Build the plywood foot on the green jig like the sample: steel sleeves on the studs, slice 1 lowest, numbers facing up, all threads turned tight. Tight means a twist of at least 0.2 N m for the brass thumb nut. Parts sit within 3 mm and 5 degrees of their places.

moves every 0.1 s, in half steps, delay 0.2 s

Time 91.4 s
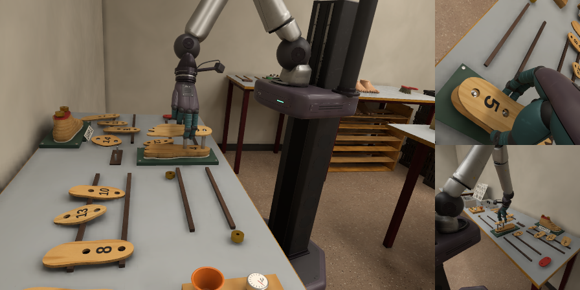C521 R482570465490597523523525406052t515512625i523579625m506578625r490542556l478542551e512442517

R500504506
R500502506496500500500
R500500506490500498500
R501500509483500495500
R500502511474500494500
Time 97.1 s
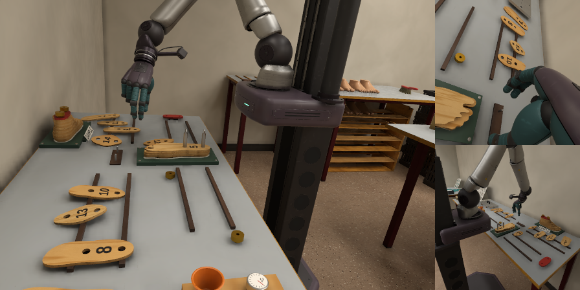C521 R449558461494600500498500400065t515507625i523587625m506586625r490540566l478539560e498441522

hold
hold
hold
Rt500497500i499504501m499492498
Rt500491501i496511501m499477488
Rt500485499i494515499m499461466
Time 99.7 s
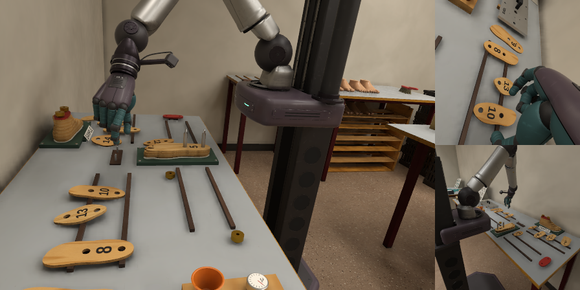C521 R450559403497600502498502400037t515511618i515583617m506543574r490541566l479539560e484447484

R510500326m500501501
R510500326501500498500
R509504328
R508512329501500498500r500499500
R507532333
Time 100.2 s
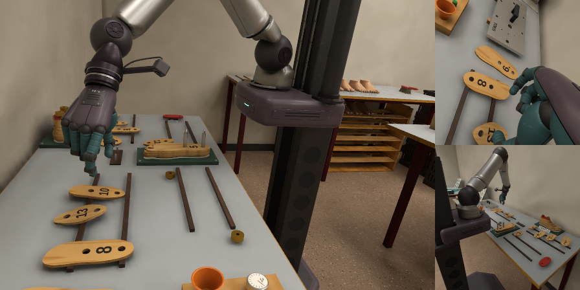C521 R451560368499600504499504400039t515510615i515585616m506544575r490541566l479539560e486456455

R507554344
R508580359500500500500
R506594380
R504594407
R504578435
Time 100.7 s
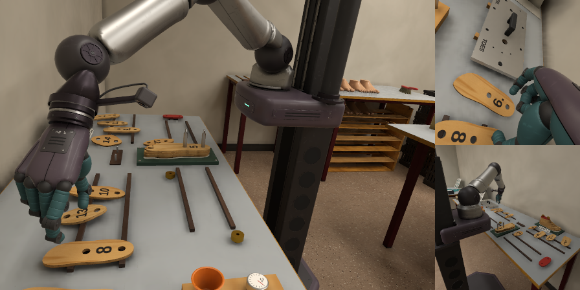C521 R453572337500600505499505400039t515510615i515585616m506544575r490540566l479539560e489480431

R502550467
R501524486
hold
hold
hold
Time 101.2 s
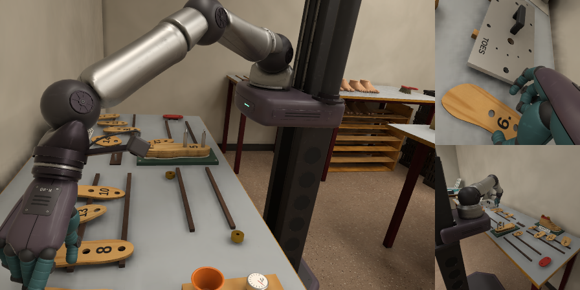C521 R453582328500600505499505400039t515510615i515585616m506544575r490540566l479539560e491495425

R501510503
R501522503
R500536500
R500542500
R502540501
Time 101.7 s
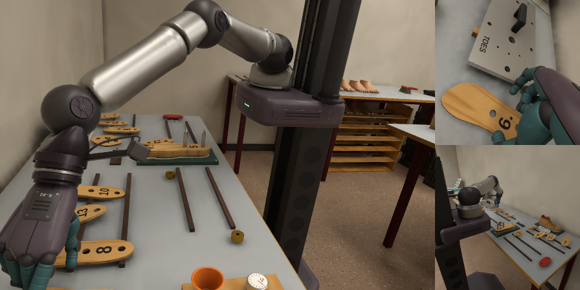C521 R453585328500600505499505400039t515510615i515585616m506544575r490540566l479539560e491497424

R501534503
R503530503
R501528503
R501520503
R502518505502500501500
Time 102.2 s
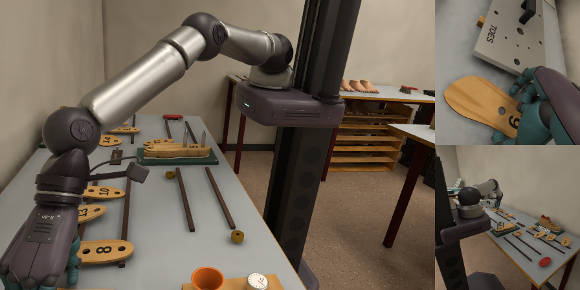C521 R453592328500600504499504400039t515510615i515583616m506544575r490540566l479539560e490503424

Rt500502496i500496494
Rt500505493i500496493
Rt500505493i500495494
Rt501505495i501495497
Rt500503502i500496501m500500499r500500499l500500499
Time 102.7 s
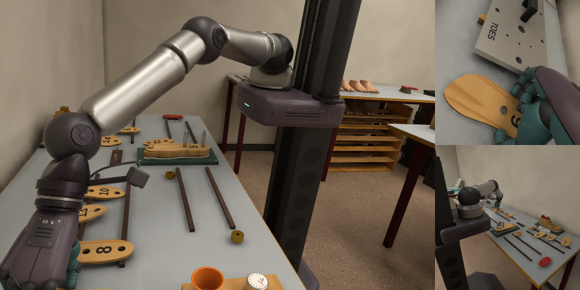C521 R453594328499600504499504400033t515514609i516579608m506544575r490540566l479539560e491505423

R502500505m500500497r500501498l500501498
Ri500496501r500500497
Rm500500497r500500497l500501498
Rm500500498r500500498
hold
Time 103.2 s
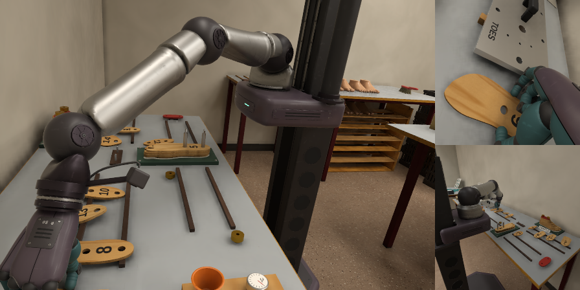C521 R453593328499600505499505400031t515515610i516579609m506544572r490540564l479540558e491505423

R502504505
R502502505
hold
R502500505
R500498504
R500494504
R500490504
R500482504
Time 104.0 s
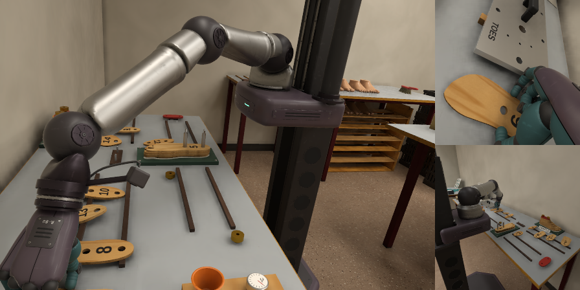C521 R453593328499600505499505400031t515515611i516578609m506544571r490540563l479540557e491504423

R501476503t500503499i500497499m500500499r500501499l500500499
R503470503t500504499i500496499
R503470503t500505499m500500498r500501498
R501476503t500506499i501495498l501500499
Rt500507499i501494498m500500498
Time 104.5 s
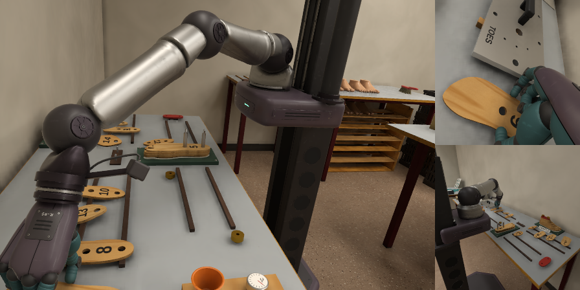C521 R453589328499600505499505400031t515514611i516577609m506544569r490541562l478540556e491501424

Rr500500499l500500498
Rt501508498i501493498m500500498r500500498
Rt501509498i501492498l500501498
Rt501510498r500501498
hold
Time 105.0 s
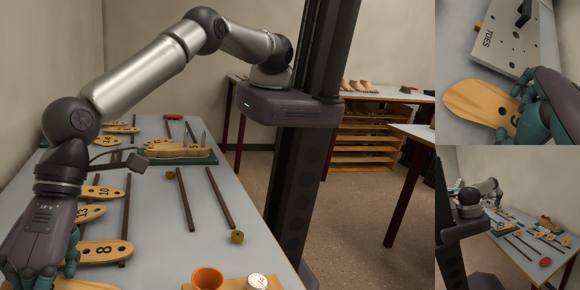C521 R453588328499600505499505400031t516514611i516577609m506544567r490541559l478540554e491500424

R503496503t500512498i501490497m500500498
hold
Rt501513497i502489497m500501498r499500499l500500499
hold
Rt501514496i502488496m500501499r500501498l500501498
hold
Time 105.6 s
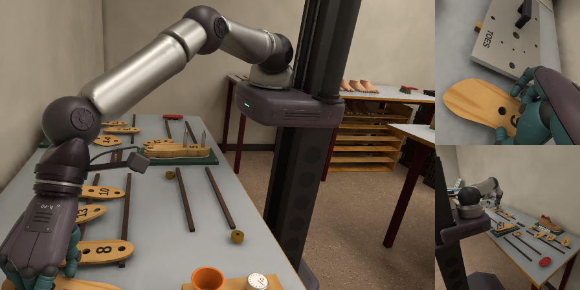C521 R453588328499600505499505400031t516515611i516577609m506545564r490542558l478541552e491499424

hold
R505472519500508500500
R509446538503518499500
R515416566503536497500
R520400592504552495500
R522390609505570493500e586322532
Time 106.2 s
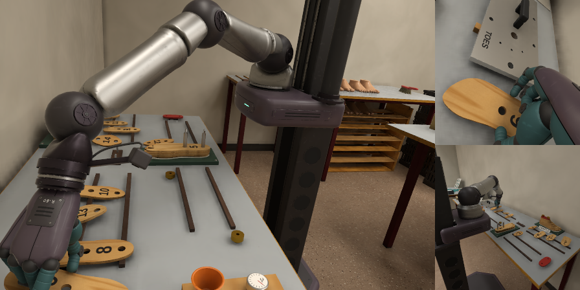C521 R453583331500600505493505400032t516515611i516577609m506545564r490543556l478542551e492487426

R523390623505580493500
R524404636505590491500
R526424648504596491500
R527450656502600488500
R529472662502602488500
